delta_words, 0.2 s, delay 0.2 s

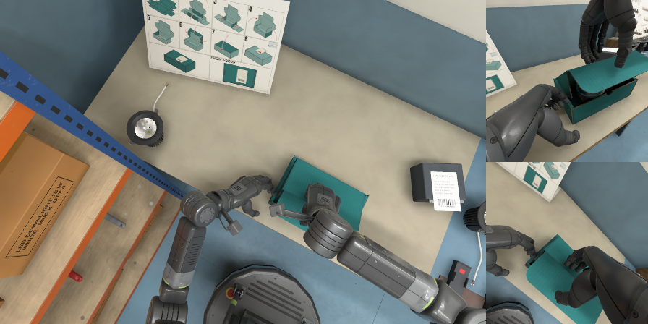R 171 825 67, -7 98 -20, 33 21 92, 56, tips 15 12 125, 21 83 125, 4 83 125, -12 84 122, -27 85 109. L 68 919 93, 49 84 -24, -59 13 -79, 59, tips 15 -10 125, 21 -84 126, 4 -84 125, -13 -84 121, -27 -87 110. Base. Camera 1762, 1 97 22, 100 -1 0

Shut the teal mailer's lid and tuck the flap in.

R right 2 down 7 away 5 tipaway 6 tipright 2 open 2t500498500i500500500m500500500r500500500l500501500 L down 6 near 2 tipnear 1 tipleft 1 close 1t500500500i498502500m500500500r500501500l500500500 B500500500
